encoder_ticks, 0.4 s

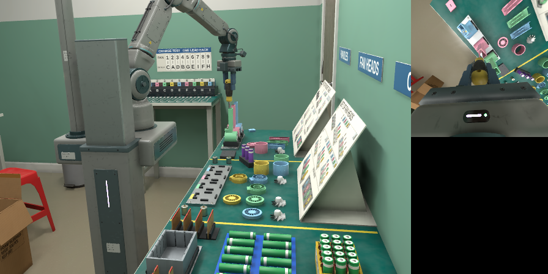R joints 26 29 -12 96 7 56 -4, 495 -295 1061, 0 0 -100, -58 -81 0, 31. Torso joints 582. Base. Camera -1285 -549 1285, 95 20 -24, 20 -98 -4
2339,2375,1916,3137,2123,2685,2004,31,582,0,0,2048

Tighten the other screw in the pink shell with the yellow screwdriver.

2443,2366,2060,3143,2047,2678,1438,0,582,0,0,2048
